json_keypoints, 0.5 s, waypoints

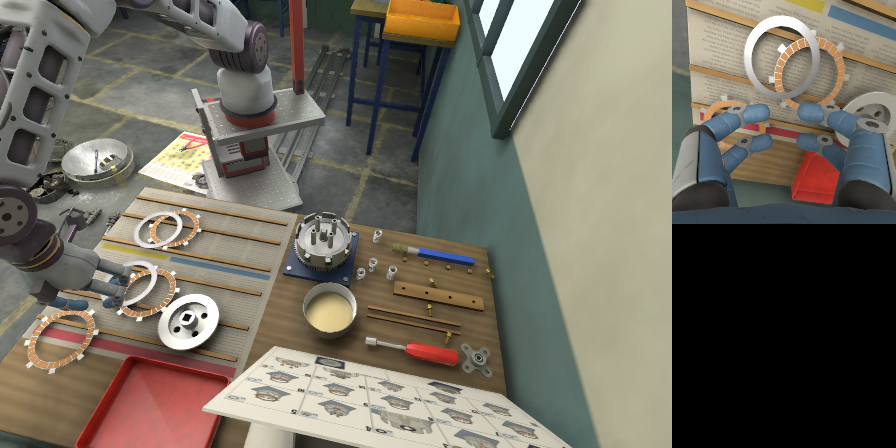R 814 -416 74, -4 6 -100, 34 94 4, 27, tips 19 -21 131, 18 21 131, -18 21 131, -18 -21 131. Camera 1223 -175 626, -56 31 -77, 43 90 5
{"arm": {"points": [819.2, -423.3, 193.6, 806.7, -438.1, 72.9, 822.3, -394.1, 74.9], "thumb": [18.8, -21.2, 131.0], "index": [18.4, 21.5, 130.8], "middle": [-18.4, 21.3, 130.6], "ring": [-18.4, -21.2, 130.8]}}

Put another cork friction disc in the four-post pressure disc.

{"arm": {"points": [809.7, -555.7, 151.0, 790.5, -570.1, 31.1, 814.1, -529.7, 31.6], "index": [18.4, 21.4, 130.8], "middle": [-18.4, 20.8, 130.4], "ring": [-18.4, -21.3, 130.7]}}
